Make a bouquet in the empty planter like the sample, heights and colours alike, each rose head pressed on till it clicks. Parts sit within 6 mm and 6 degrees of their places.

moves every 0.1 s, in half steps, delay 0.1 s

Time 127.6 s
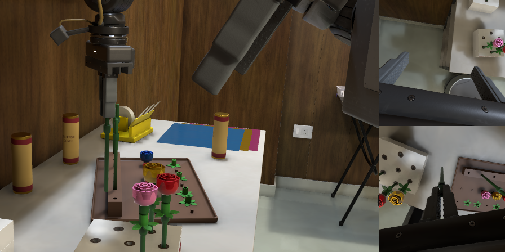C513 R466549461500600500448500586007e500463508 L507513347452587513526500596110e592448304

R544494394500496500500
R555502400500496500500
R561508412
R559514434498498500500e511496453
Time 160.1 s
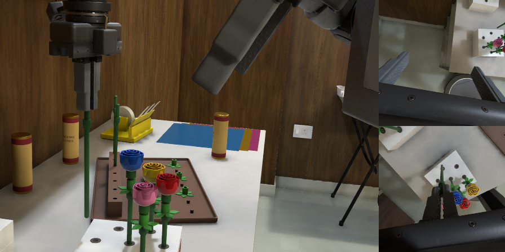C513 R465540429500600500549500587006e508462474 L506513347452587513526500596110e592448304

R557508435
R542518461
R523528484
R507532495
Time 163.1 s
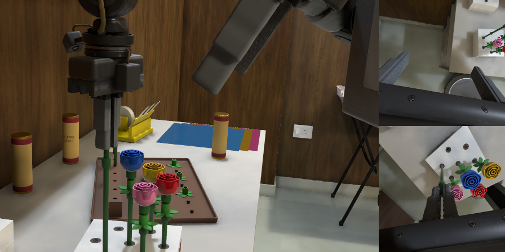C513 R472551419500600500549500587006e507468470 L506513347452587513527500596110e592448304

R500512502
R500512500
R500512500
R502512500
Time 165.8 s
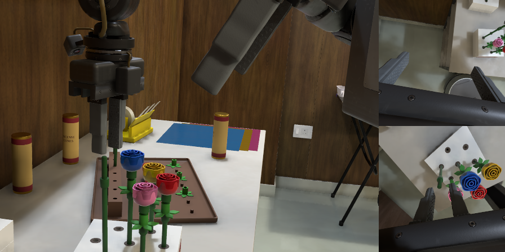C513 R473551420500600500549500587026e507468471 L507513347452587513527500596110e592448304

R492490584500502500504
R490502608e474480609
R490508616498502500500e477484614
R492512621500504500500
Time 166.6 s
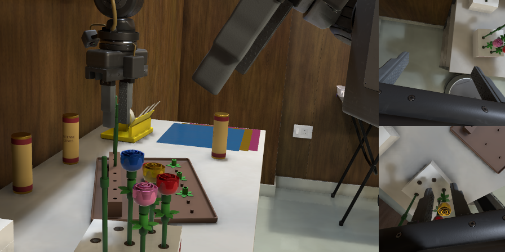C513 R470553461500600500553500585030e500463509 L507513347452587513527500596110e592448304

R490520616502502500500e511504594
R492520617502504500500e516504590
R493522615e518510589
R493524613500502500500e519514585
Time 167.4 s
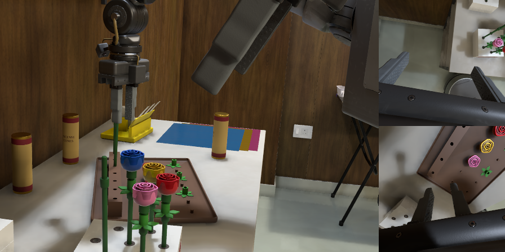C513 R467563510500600500556500583030e508471550 L506513347452587513527500596110e592448304

R491530614500502500500
R491534612500504500500
R492534606e526538556
R493536592502502500500e520540544
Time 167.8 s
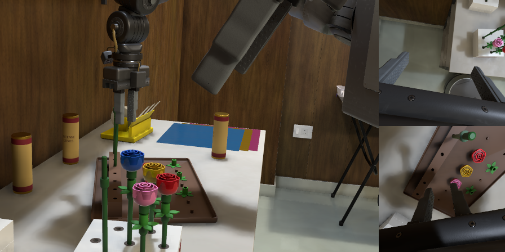C513 R466570533500600499557500582030e514478563 L507513347452587513527500596110e592448304

R495536572502502500500
R496534542
R499530516
R500518502
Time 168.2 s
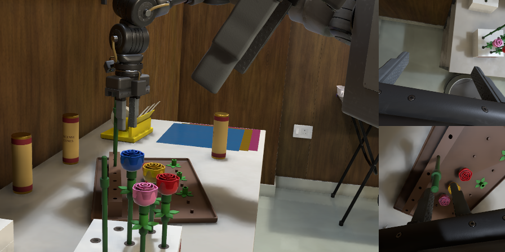C513 R465577543500600500558500581030e516483567 L506513347452587513527500596110e592448304

R500506500
hold
hold
R483504513502500502500
R465508524503500505500
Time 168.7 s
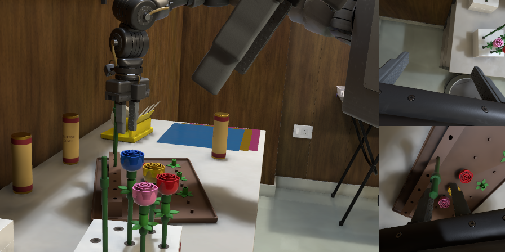C513 R465577543500600500558500581030e515484567 L507513347452587513527500596110e592448304

R461510525503500505500e490514490
R470508517e491516492
R486506510e496510497
Re498508500
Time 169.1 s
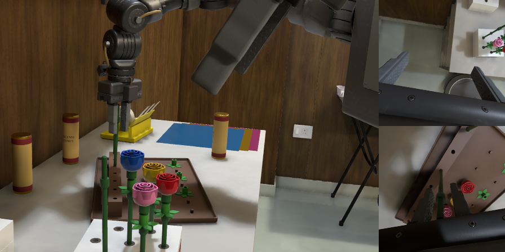C513 R458579548498600502558500581030e513487565 L506513347452587513527500596110e592448304

hold
R500498500500500500470
hold
hold
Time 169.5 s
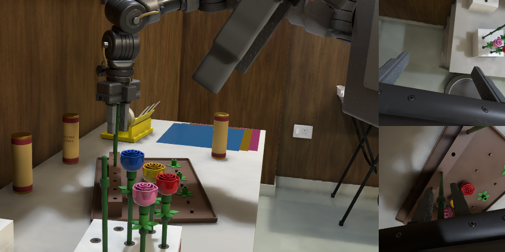C513 R458579548498600502558500581030e513487565 L507513347452587513527500596110e592448304

hold
hold
hold
R502496500
R500476500
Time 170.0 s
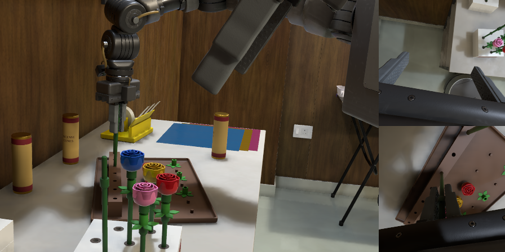C513 R458579548498600502558500581012e513487565 L506513347452587513527500596110e592448304

R500454498
R501442496
R502444488
R505452460
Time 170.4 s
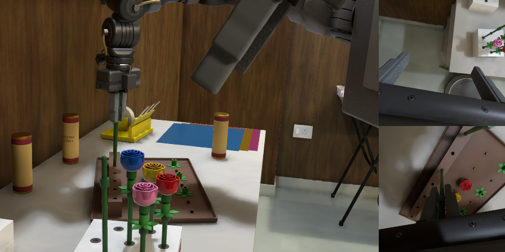C513 R458571548498600502558500581012e514483566 L506513347452587513527500596110e592448304

R507462430
R507468406e481472462
R510472392
R512474382e474468442
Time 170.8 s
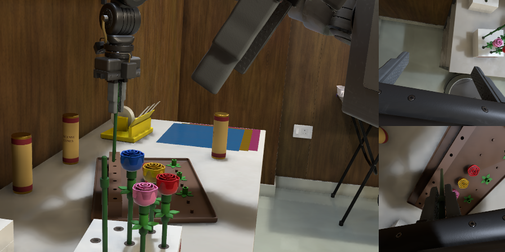C513 R459562530498600502558500581012e511477559 L506513347452587513526500596110e592448304

R512476382e474466434
R511480384498500498500e472472430
R512482382e471484427
R512484382e473488426
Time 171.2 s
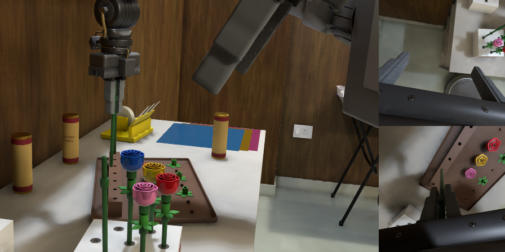C513 R461558507498600502558500581012e505472545 L507512347452587513526500596110e592448304

R512486382e479478419
R511486384e482474411
R512486382498500500500e485478408
R512488382
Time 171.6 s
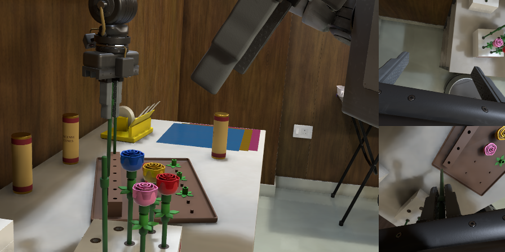C513 R463555483499600501558500581012e501467528 L506513347452587513526500596110e592448304

R512488382
R511490384
R511492384498500498500
R512496382
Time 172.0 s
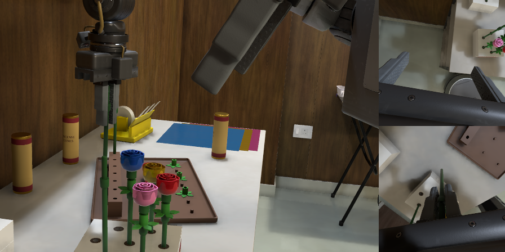C513 R465553459500600501558500581012e499467508 L506513347452587513526500596110e592448304

R512496382
R511500386
R511506396
R509514420e517514420
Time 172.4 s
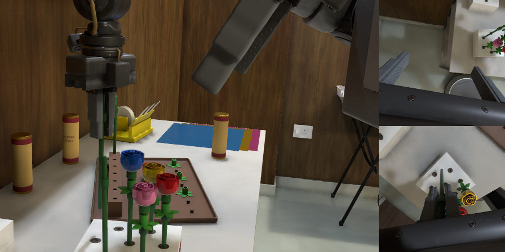C513 R467553436500600500558499581012e501470486 L507513347452587513526500596110e592448304

R504520446e512514445
R500528476
R501532492
R500524502
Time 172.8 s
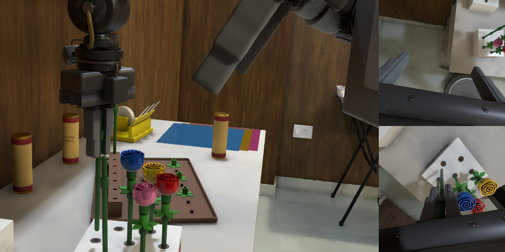C513 R468559429500600500558500581012e502474478 L507513347452587513526500596110e592448304

hold
hold
hold
hold
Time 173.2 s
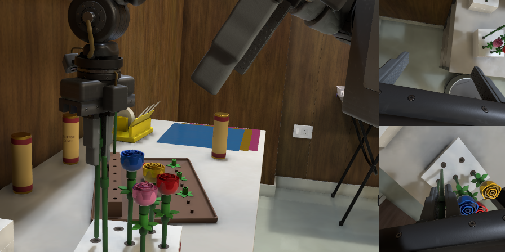C513 R468560429500600500558500581012e501474479 L507513347452587513527500596110e592448304

R499500504
R498502510
R498504512
R496506511
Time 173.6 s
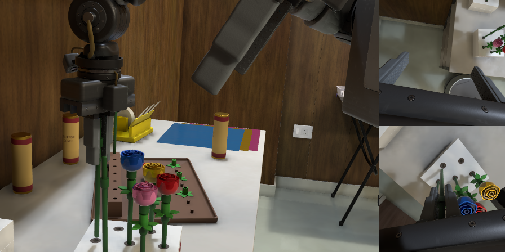C513 R467560430500600500558500581012e501474480 L506513347452587513527500596110e592448304

R496506511
R499508508
R499510504
R500512500
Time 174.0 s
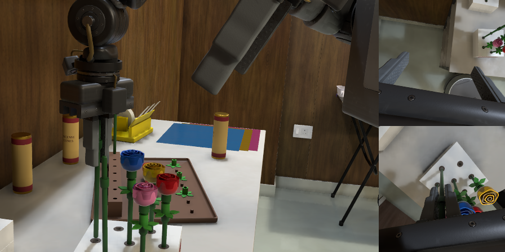C513 R467562432500600500558500581012e500476481 L506513347452587513527500596110e592448304

R500512500
R502512500
R502512500
R500512500
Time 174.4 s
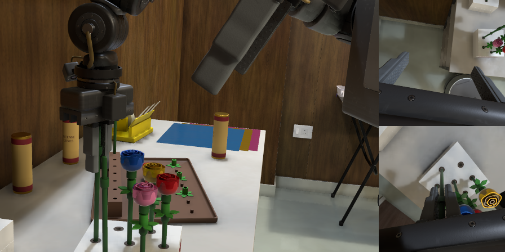C513 R467564432500600500558500581012e500477481 L506513347452587513527500596110e592448304

R500512500
R500512502
R500512500
R500512500
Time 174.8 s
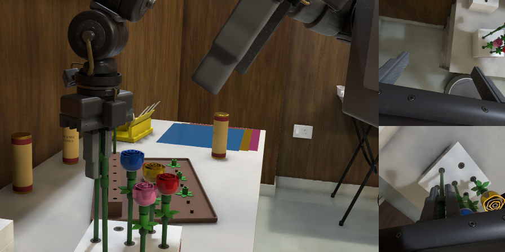C513 R467567432500600500558500581012e499479481 L506513347452587513527500596110e592448304

R500512500
R500512500
R500512500
R500512500
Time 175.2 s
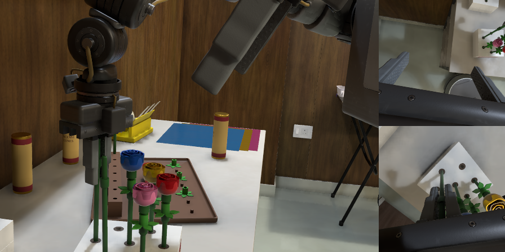C513 R467569432500600500558500581012e499480481 L506513347452587513527500596110e592448304

R500512500
R500512500
R500510502
R500506502
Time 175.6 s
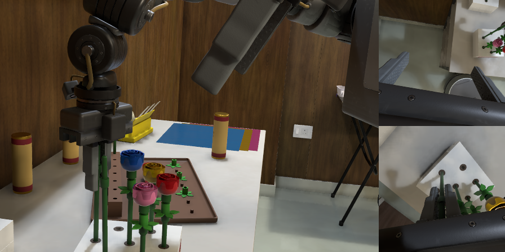C513 R467572432500600500558500581012e499482481 L506513347452587513527500596110e592448304

R500504500500500500514
R502502500
hold
hold
